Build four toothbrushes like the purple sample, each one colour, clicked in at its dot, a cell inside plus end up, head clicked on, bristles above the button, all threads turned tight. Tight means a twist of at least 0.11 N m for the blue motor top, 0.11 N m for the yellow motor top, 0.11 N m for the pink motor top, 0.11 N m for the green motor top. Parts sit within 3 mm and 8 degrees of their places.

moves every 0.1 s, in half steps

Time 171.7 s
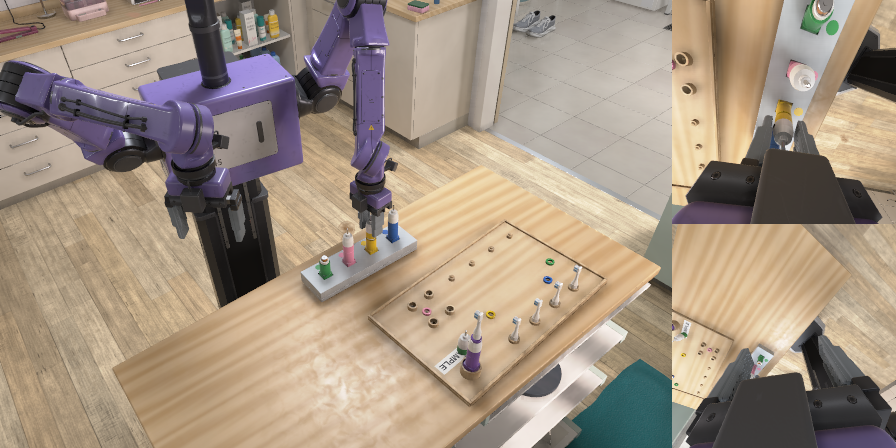C541 R438663435500600500401500513094e362608470 L511727506500600501427500568033e509600549

L500500500500352500500
L502500501499352502500
L500500500499352502500
L500500500500352500500
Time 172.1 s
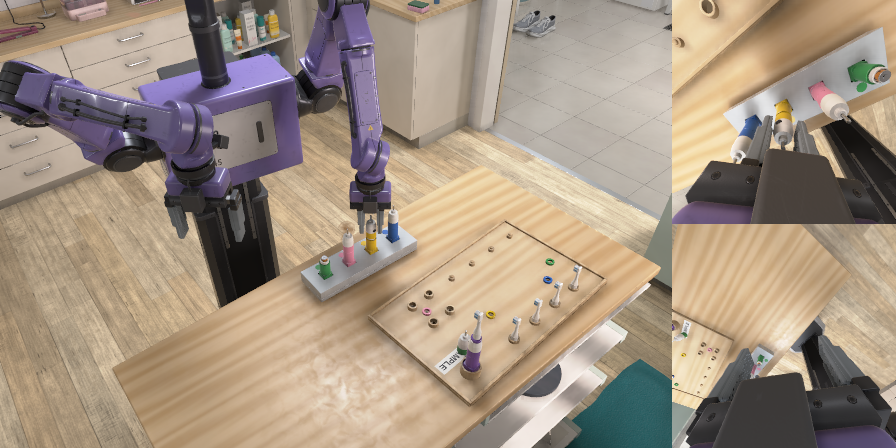C541 R438663435500600500401500513094e362608470 L511727506500600500400500497033e499599545

L500500500500352500500
L500500500500352500500
L500498500500352500500
L500498500500352500500
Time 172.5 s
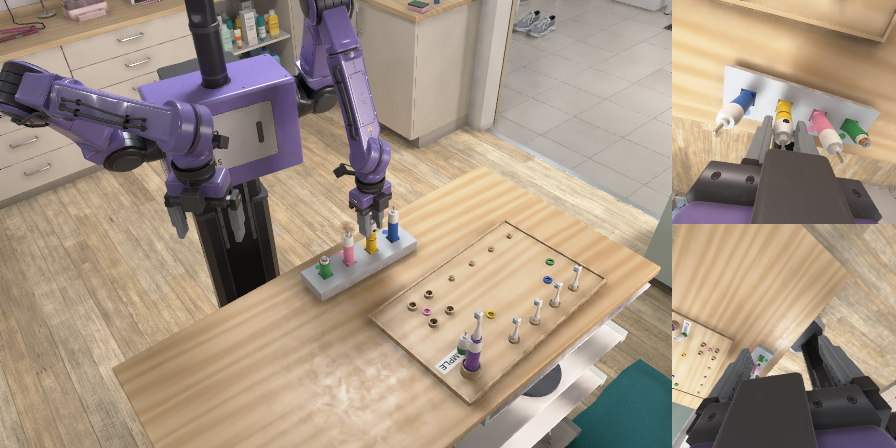C541 R438663435500600500401500513094e362608470 L511727506500600500431500428033e490599541

L500498500500352500500
L500500500498352499500e452508478
L500500500498352499500e469506485
L500500500499352502500e486504493
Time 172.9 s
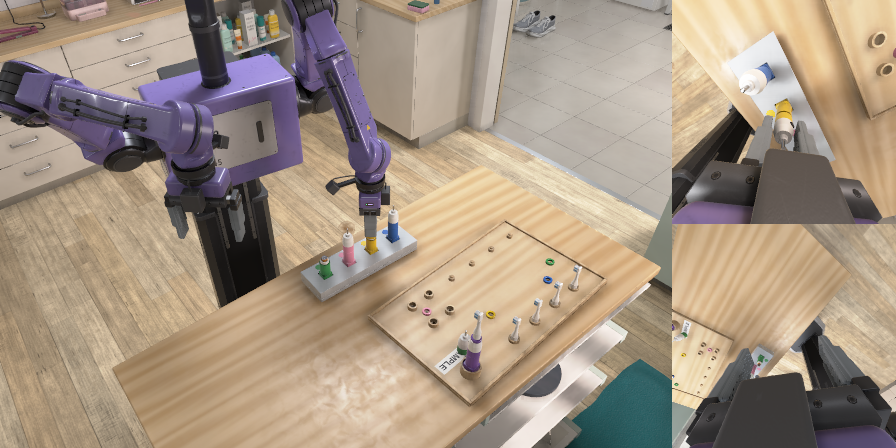C541 R438663435500600500401500513094e362608470 L511727506501600500502500400033e482600537

L500500500499352502500e497502498
L500500500499352502500e500500500
L500500500500352500500e500500500
L500500500500358500500e502500501
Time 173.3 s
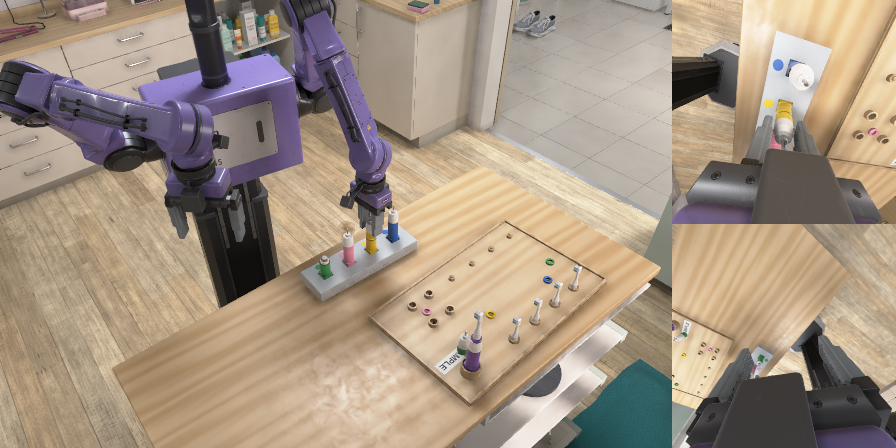C541 R438663435500600500401500513094e362608470 L511727506500600500571500430033e481600537

L500500500500394500500
hold
hold
L500500500500492500467
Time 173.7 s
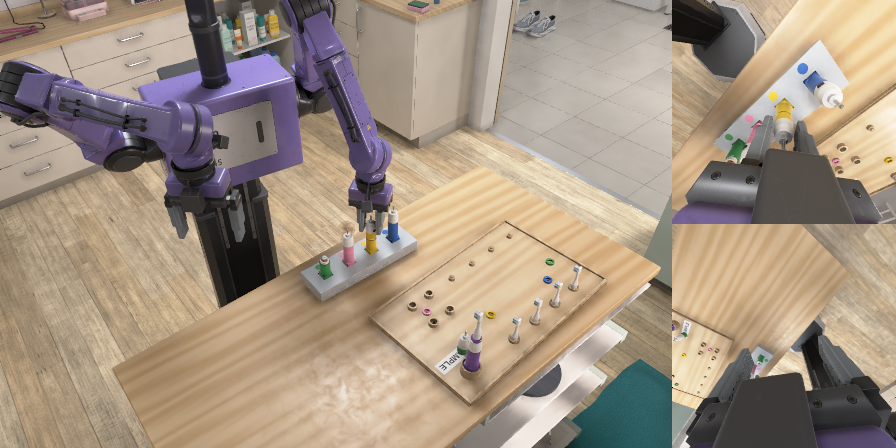C541 R438663435500600500401500513094e362608470 L511727506500600500595500469033e481600537

hold
hold
hold
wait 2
L500500500500542500500
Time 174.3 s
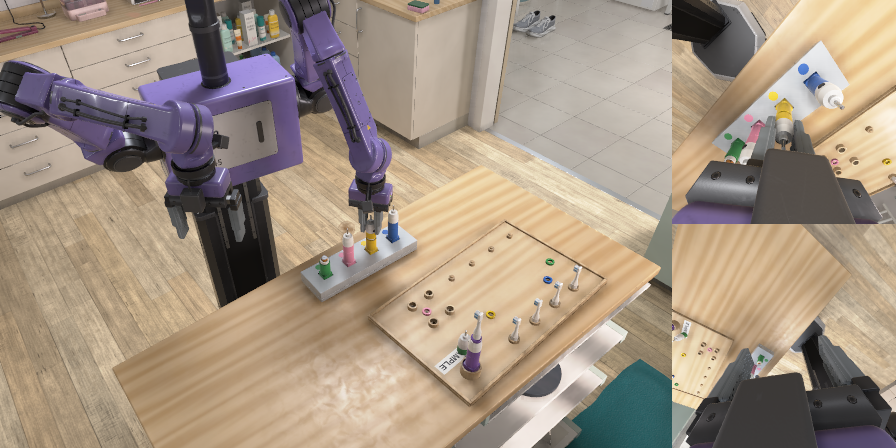C541 R438663435500600500401500513094e362608470 L511727506500600500595500469025e481600537

L500500500500584500500
L500500500500622500500
L500500500500638500500e561490528
L500500500500644500500
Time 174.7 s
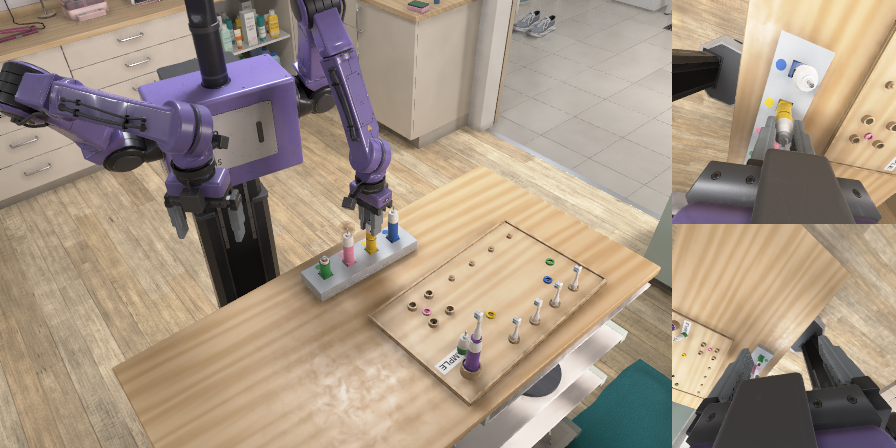C541 R438663435500600500401500513094e362608470 L511727506500600500562500421025e486599539

L500500500500646500500
L500500500500646500500
L500500500500646500500
L500500500500646500500
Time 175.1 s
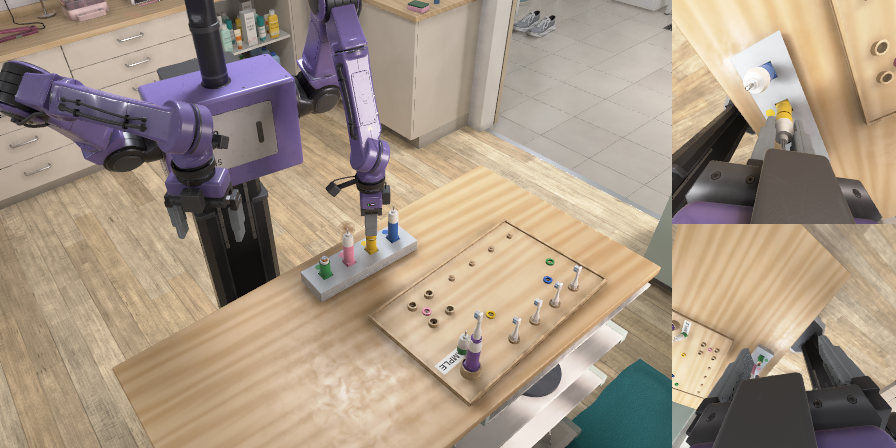C541 R438663435500600500401500513094e362608470 L511727506500600500490500401025e495598543

L500500500500646500500
L500500500500646500500
L500500500500646500500e569510534
L500500500500646500500
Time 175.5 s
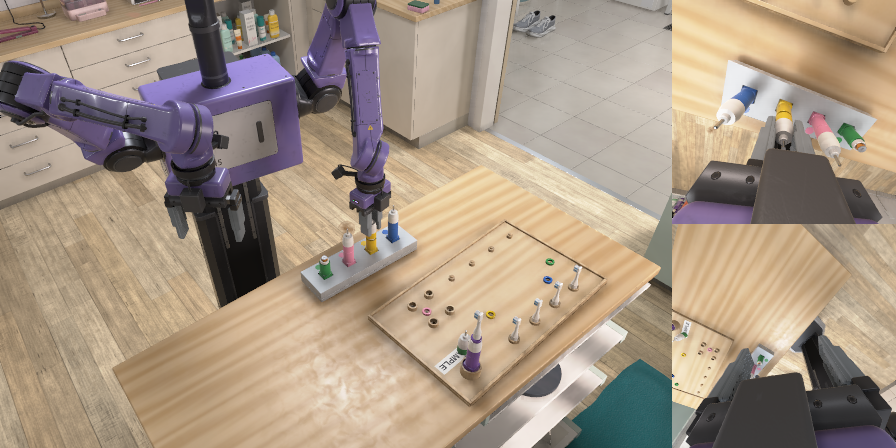C541 R438663435500600500401500513094e362608470 L511727506500600500423500436025e504599547

L500500500500646500500
L500500500500646500500
L500500500500644500500
L500500500500644500500e579534540
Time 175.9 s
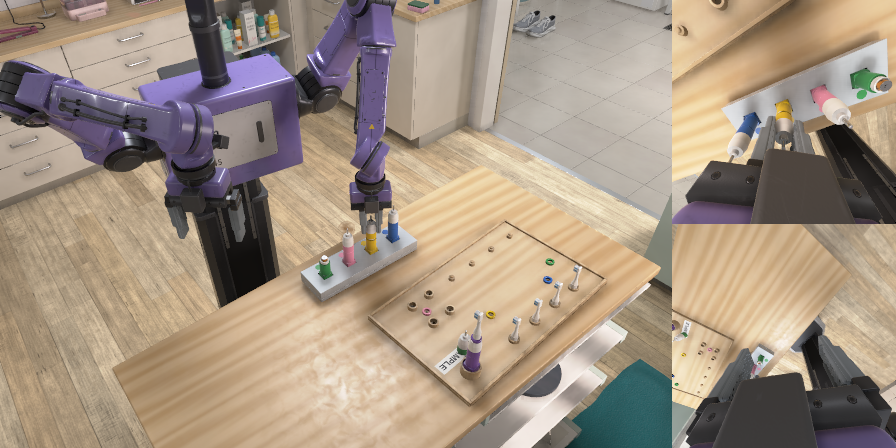C541 R438663435500600500401500513094e362608470 L511727506500600500400500507025e515602552

L500500500500644500500
L500500500500646500500
L500500500500646500500e578552542
L500500500500646500500
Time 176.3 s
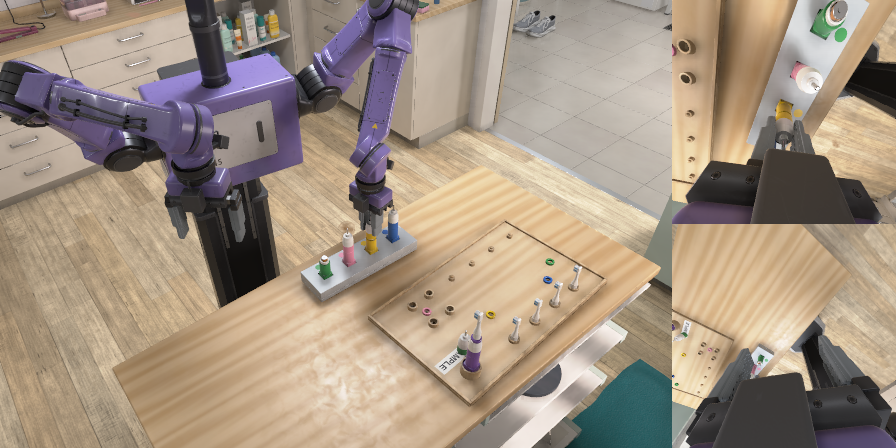C541 R438663435500600500401500513094e362608470 L512727506500600500433500574025e527608558

L500500500500646500500
L500500500500646500500e562560536
L500500500500646500500
L500500500500646500500
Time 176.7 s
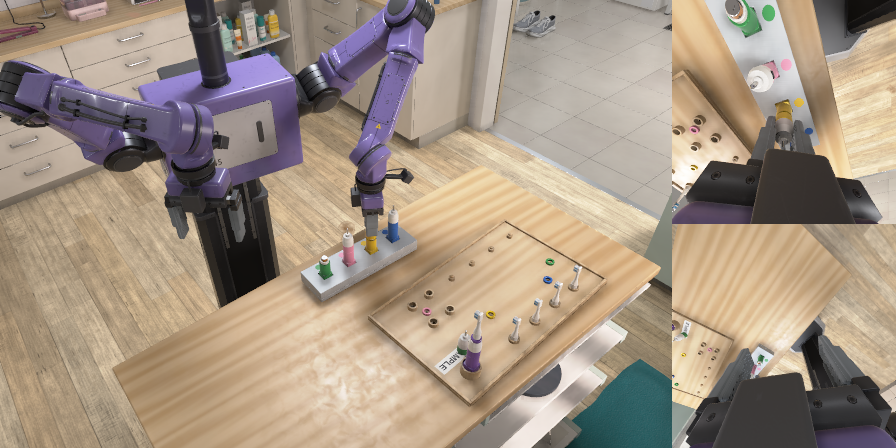C541 R438663435500600500401500513094e362608470 L512727506500600500503500600025e537617564

L500500500500646500500e546560528
L500500500500646500500
L500500500500640500500
L500500500500614500500
